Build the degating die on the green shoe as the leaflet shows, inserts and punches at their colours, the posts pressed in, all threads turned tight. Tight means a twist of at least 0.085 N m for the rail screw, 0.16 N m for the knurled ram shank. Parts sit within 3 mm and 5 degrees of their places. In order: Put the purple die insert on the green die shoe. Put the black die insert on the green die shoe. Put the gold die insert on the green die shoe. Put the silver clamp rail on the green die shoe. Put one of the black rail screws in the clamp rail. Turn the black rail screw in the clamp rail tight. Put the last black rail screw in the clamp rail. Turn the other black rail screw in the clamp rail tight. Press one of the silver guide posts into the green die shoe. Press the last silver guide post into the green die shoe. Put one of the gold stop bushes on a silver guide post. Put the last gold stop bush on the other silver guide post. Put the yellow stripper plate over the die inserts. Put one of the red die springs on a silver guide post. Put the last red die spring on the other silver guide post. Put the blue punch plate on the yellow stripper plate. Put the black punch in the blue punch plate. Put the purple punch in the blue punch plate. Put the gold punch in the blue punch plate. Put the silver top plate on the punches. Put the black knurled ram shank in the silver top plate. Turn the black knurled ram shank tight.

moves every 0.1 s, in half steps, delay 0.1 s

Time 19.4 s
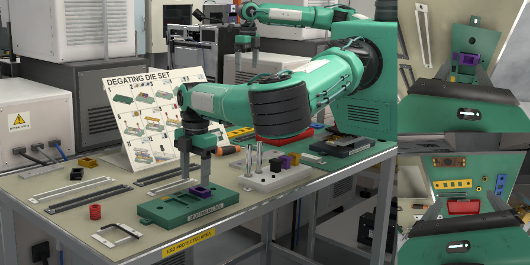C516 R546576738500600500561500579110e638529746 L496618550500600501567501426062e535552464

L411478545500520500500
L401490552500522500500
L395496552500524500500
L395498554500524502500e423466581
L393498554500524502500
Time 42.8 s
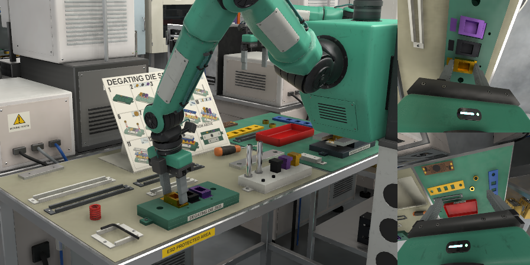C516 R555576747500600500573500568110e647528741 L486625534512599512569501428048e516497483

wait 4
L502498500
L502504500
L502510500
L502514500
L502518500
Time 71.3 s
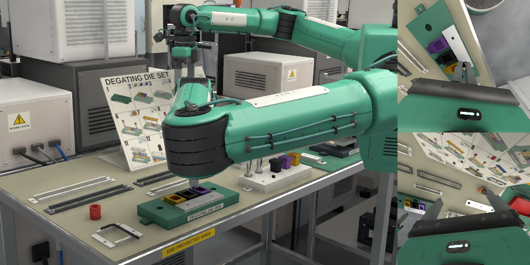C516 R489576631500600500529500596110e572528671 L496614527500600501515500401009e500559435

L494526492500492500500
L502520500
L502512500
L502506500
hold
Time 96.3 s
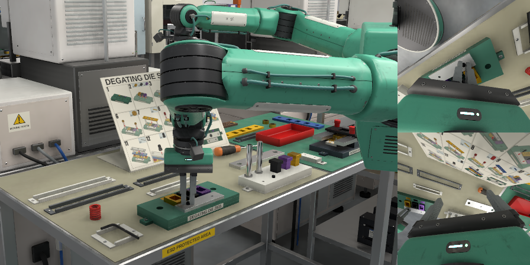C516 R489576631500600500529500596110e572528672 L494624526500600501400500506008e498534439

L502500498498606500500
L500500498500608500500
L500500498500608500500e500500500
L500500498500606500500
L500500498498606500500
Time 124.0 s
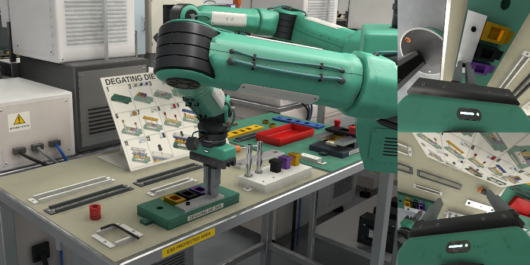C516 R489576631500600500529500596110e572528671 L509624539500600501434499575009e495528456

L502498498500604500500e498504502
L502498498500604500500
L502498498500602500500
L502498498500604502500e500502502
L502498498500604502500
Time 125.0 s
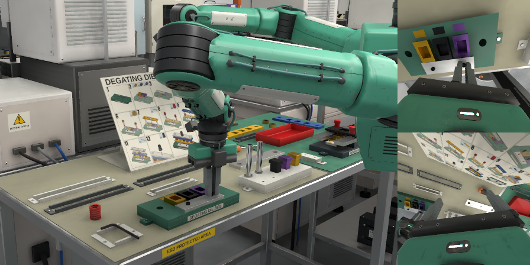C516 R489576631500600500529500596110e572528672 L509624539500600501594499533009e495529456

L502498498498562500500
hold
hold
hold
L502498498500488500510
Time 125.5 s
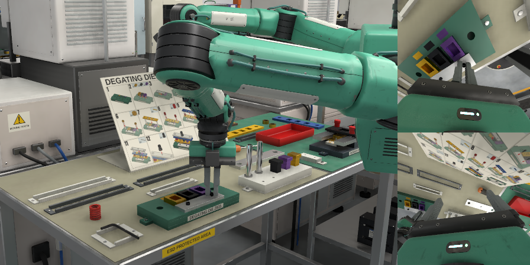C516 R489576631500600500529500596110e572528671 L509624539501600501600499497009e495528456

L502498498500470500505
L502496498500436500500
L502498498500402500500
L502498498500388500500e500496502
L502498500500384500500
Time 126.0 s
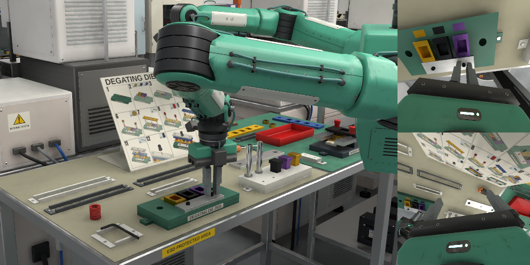C516 R489576631500600500529500596110e572528671 L509624539501600501586499551014e495529456

L502498500500384500500
L502500498500384500500
L500498498500384500500e498500502
L502498498500384500500
L502498500500384500500e500498504
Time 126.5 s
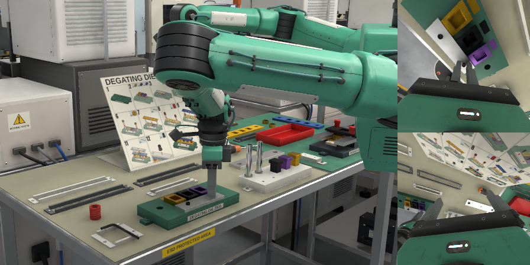C516 R489576631500600500529500596110e572528671 L509624539501600500495500600014e495528456

L502500498502382500500
L500498500502384500500
L502498498500384500500e498502502
L502498498500382500500
L502498500500382500500e500496506
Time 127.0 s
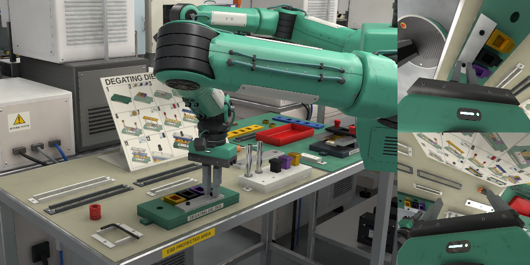C516 R489576631500600500529500596110e572528671 L509624539501600501409500541014e495528456

L502500498500384500500
L502498498500384500500
L502498498500384500500e498504500
L502498498500384500500
L502498500500384500500e500496506
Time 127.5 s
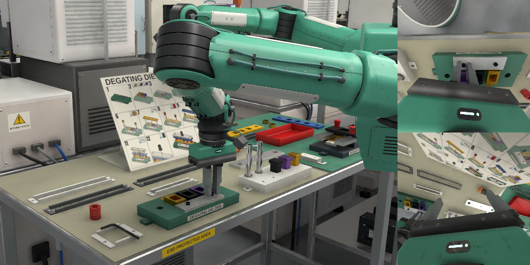C516 R489576631500600500529500596110e572528671 L509624539501600501422501438014e495528456

L502500500500384500500
L500498500500384500500
L502498498500384500500e500500500
L502500498500384500500
L502500498500390500500
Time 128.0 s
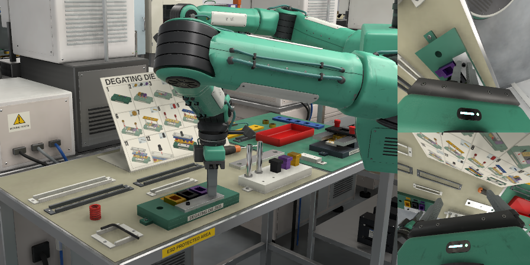C516 R489576631500600500529500596110e572528671 L509624539501600501519501402014e495528457

L502498498500420500500
L502500498500454500486
L502500500500480500500
hold
hold
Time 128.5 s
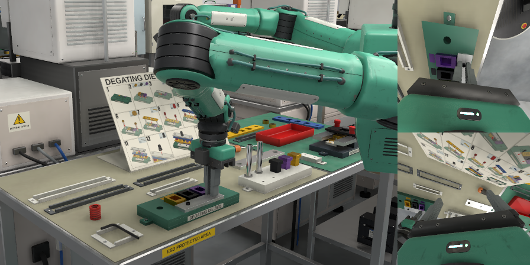C516 R489576631500600500529500596110e572528671 L509624539500600501566500425009e495528456

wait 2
L502500498500544500500e500494504
L502500498500588500500
L502500498500602500500
L502500498500602500500
L502500498500604500500e498504500
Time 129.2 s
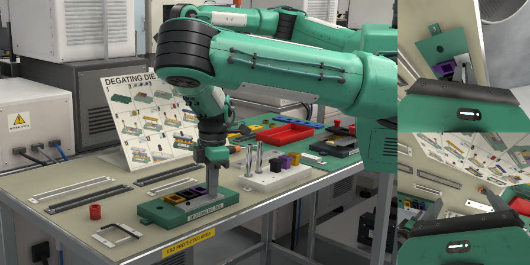C516 R489576631500600500529500596110e572528671 L509624539500600501520501402009e495528457

L502500498500604500500
L502500498500604500500
L502500498500604500500e500498504
L502500498500602500500
L502500498500602502500
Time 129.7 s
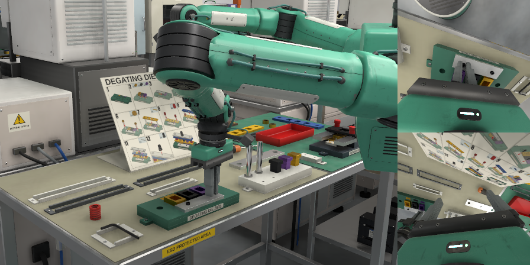C516 R489576631500600500529500596110e572528671 L509624539501600501430501429009e495528457

L502500498500604502500
L502500498500604500500e500500502
L502500498500604500500
L502500498500604500500
L502500498500604500500
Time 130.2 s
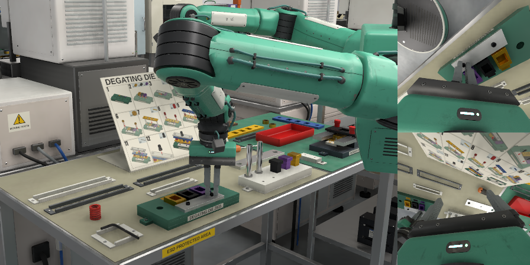C516 R489576631500600500529500596110e572528671 L509624539500600501401500517009e495528457

L502500498500604500500e498504500
L502500498500604500500
L502500498500604500500
L502500498500604500500e500500504
L502500498500604500500
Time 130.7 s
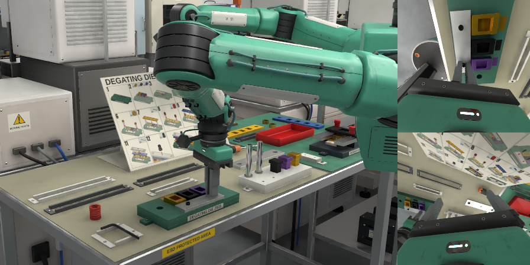C516 R489576631500600500529500596110e572528672 L509624539501600501459499591009e495529456

L502500498500604502500
L502500498500602502500
L502500498500602500500e500498504
L502500498500604500500
L502500498500604502500
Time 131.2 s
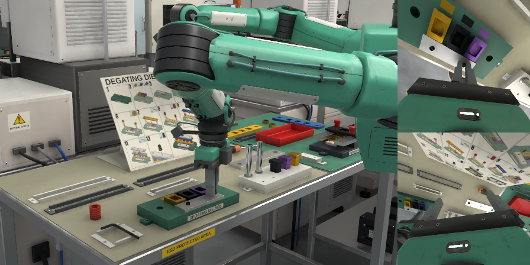C516 R489576631500600500529500596110e572528671 L509624539501600501552499585009e495528456

L502500498500604502500
L502500498498604500500e498500506
L502500498498596500500
L502500498500560500500
L502500498500522500500
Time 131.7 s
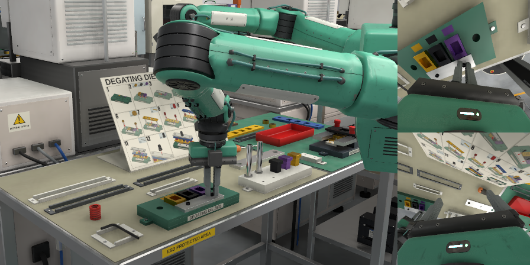C516 R489576631500600500529500596110e572528671 L509624539501600501600499506009e495528456

hold
hold
L502498498500488500510
L502498498500470500505
L502496498500434500500e500498502
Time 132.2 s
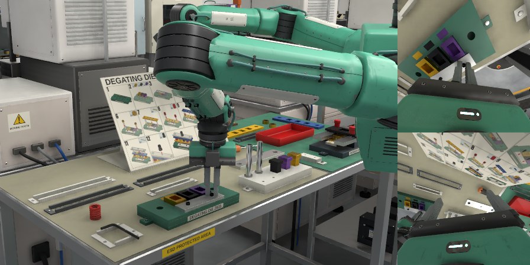C516 R489576631500600500529500596110e572528671 L509624539501600501600499500010e495529456

L502496500500402500500
L502496500500388500500
L502498498500384500500e500498504
L500500498500382500500
L502498500500384500500
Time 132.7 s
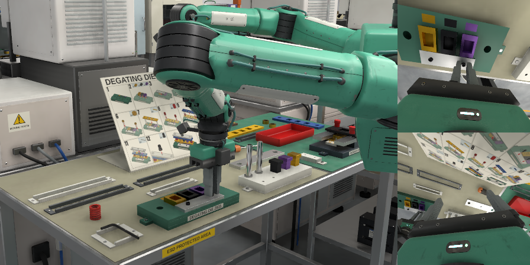C516 R489576631500600500529500596110e572528671 L509624539501600501565499576014e495528456

L502498500502384500500e500500502
L502498498502384500500
L502498498500384500500
L502500498500384500500
L502500498500384500500e498502502
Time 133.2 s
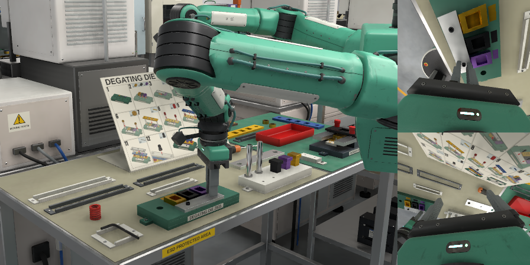C516 R489576631500600500529500596110e572528671 L509624539500600501463499593014e495528456

L502498498500384500500
L500498500500384500500e500496504
L502500500502384500500
L502498500502384500500
L502498498500384500500e500498504
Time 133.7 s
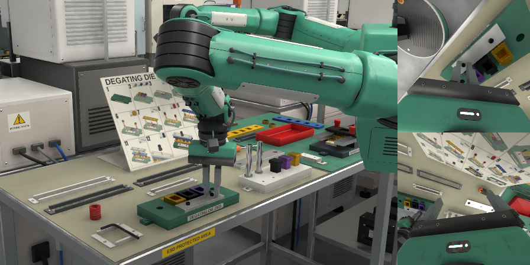C516 R489576631500600500529500596110e572528671 L509624539500600501400500510014e495528457

L502498498500384500500
L502498498500384500500
L502498498500384500500e498504498
L500498498500384500500e498500502
L502498500500384500500
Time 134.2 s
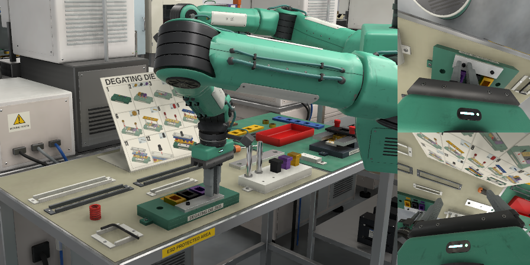C516 R489576631500600500529500596110e572528671 L509624539500600501445501417014e495528456

L502500500500384500500e500498506
L502500498500384500500
L502500498500388500500
L502500498500420500500
L502500498502456500486
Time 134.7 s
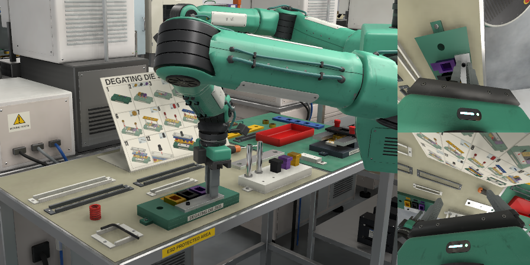C516 R489576631500600500529500596110e572528671 L509624539500600501547500412014e495527457

L502500500502482500500
L502500498500494500500
Le500494508
hold
hold
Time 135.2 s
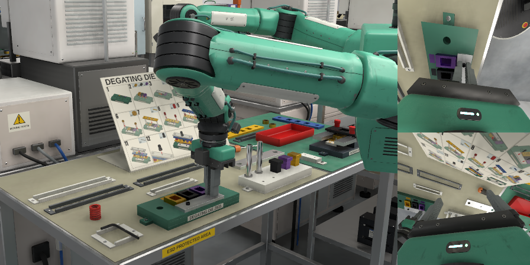C516 R489576631500600500529500596110e572528671 L509624539500600501565501424009e495527457

hold
L502500498500548500500
L502500498500594500500
L502500498500610500500
L502500498500612500500e498504502
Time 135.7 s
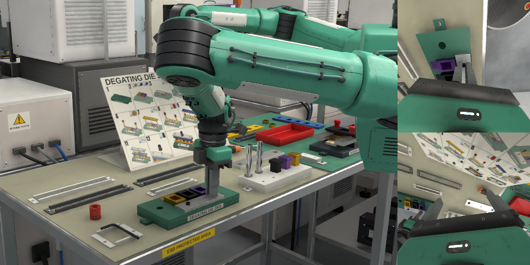C516 R489576631500600500529500596110e572528671 L509624539500600501535501406009e495527457

L502500498500610500500
L502500498500610502500
L502500498500612502500e500502504
L502500498500612500500
L502500498500612500500
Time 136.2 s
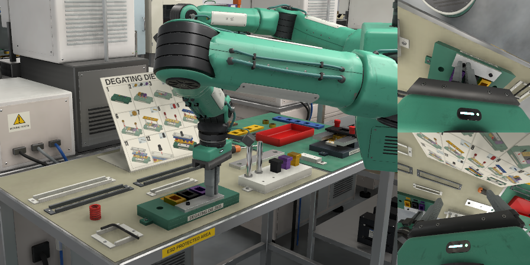C516 R489576631500600500529500596110e572528672 L509624539500600501437501423009e495528457

L502500498500612502500e500500504
L502500498500610502500
L502500498500612500500
L502500498500612500500
L502500498500612500500e498502502
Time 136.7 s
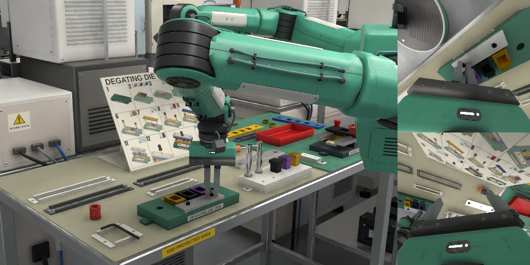C516 R489576631500600500529500596110e572528671 L509624539500600501401500516009e495528456

L502500498500610502500
L502500498500610502500
L502500498500612500500e500502504
L502500498500612500500
L502500498500610500500
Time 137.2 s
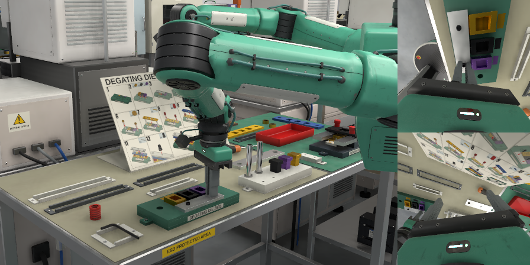C516 R489576631500600500529500596110e572528671 L509624539501600501465499594009e495528456

L502500498500612502500e500500504
L502500498500612502500
L502500498498612500500
L502500498498612500500
L502500498500610502500e498504502
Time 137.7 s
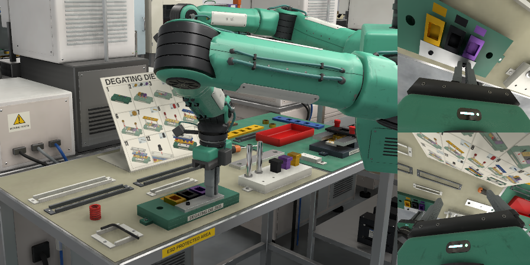C516 R489576631500600500529500596110e572528671 L509624539501600501563499577009e495528456

L502500498500612502500
L502500498500604500500
L502500498500564500500
L502500498500524500500e500496506
hold
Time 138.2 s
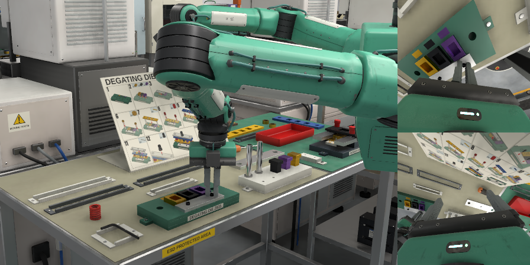C516 R489576631500600500529500596110e572528672 L509624539501600501600499499009e495529456

hold
L502498498500488500510
L502496498500470500505
L502496498500436500500
L502496500500402500500
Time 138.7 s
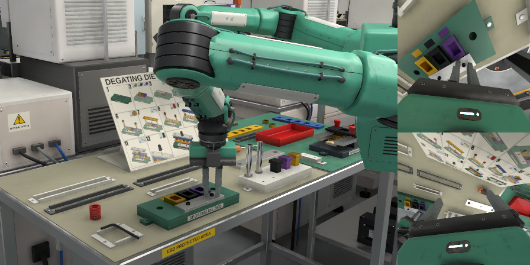C516 R489576631500600500529500596110e572528671 L509624539501600501600499507014e495528456

L502496500500388500500e500498504
L500498498500386500500
L502498498500384500500
L502498500500384500500e498502502
L502498500502384500500
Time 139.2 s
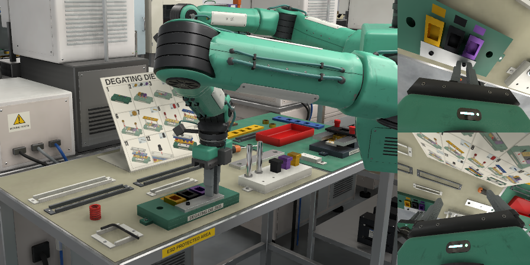C516 R489576631500600500529500596110e572528671 L509624539500600501548499588014e495528456

L502500498502384500500e500500500
L502500498500386500500
L500498500500386500500e500496506
L502498500500384500500
L502498498500384500500
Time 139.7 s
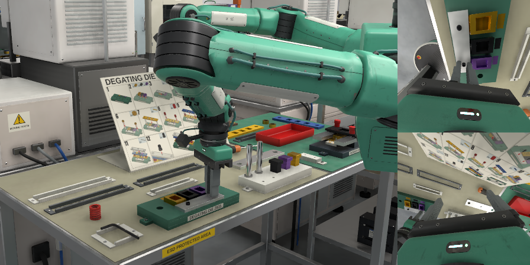C516 R489576631500600500529500596110e572528671 L509624539500600501445500584014e495527457

L502498498502386500500e500502498
L502498498502384500500
L502498498500384500500e500498502
L502498498500384500500
L502498500500386500500
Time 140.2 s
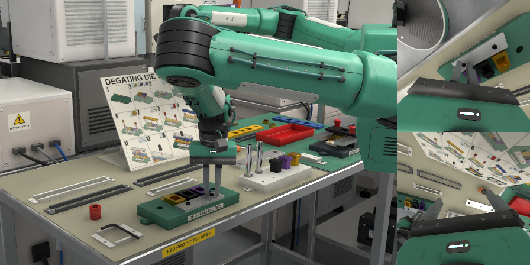C516 R489576631500600500529500596110e572528671 L509624539500600501401500490014e495527457

L502500498500384500500e498500502
L500500498502384500500
L500498500502386500500e500498502
L502498498500386500500
L502498498500384500500
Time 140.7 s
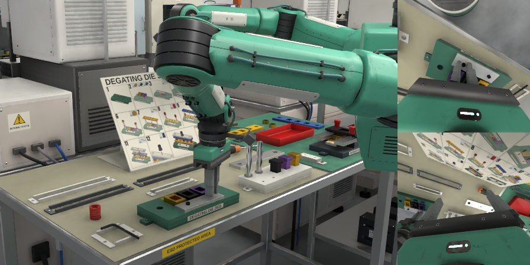C516 R489576631500600500529500596110e572528672 L509624539500600501462501407014e495527457

L502500498500384500500e500500506
L502502498500390498500
L502500500500422500500
L502500500500456500486
L502500498500482500500
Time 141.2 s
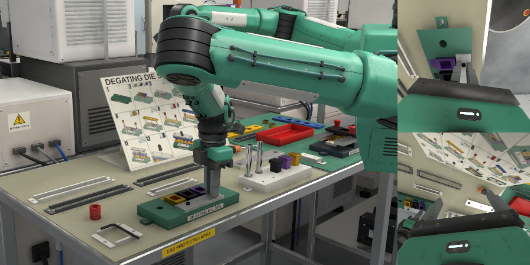C516 R489576631500600500529500596110e572528671 L509624539500600501555500417014e495527457

L502500498500494500500
hold
hold
hold
L502500498500546500500
L502500498500592500500e498502500
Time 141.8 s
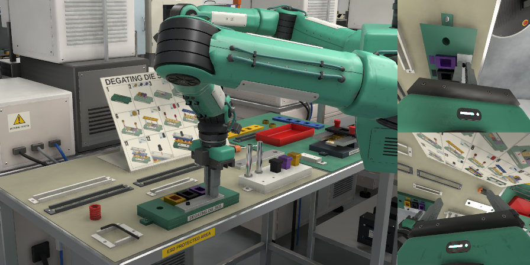C516 R489576631500600500529500596110e572528671 L509624539500600501562500422009e495527457

L502500498500608500500
L502500498500608500500
L502500498500610500500e500502502
L502500498500610502500
L502500498500608502500
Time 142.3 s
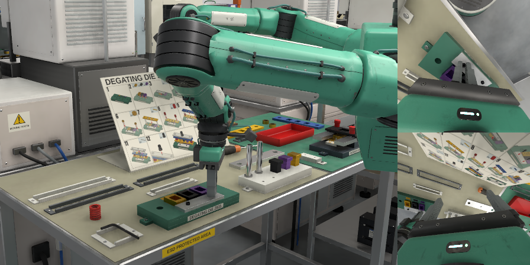C516 R489576631500600500529500596110e572528672 L509624539501600501472501404009e495527457

L502500498500608500500e500500502
L502500498500610500500
L502500500500610500500
L502500500500608500500
L502500500500608500500e498502502
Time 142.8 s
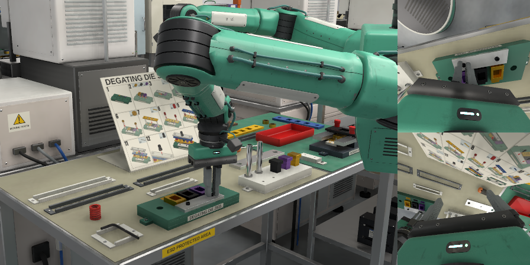C516 R489576631500600500529500596110e572528671 L509624539501600501403501474009e495527457

L502500500500610500500
L502500500500610500500
L502500500500608500500e498504500
L502500500502610500500
L502500498502610500500e500504498
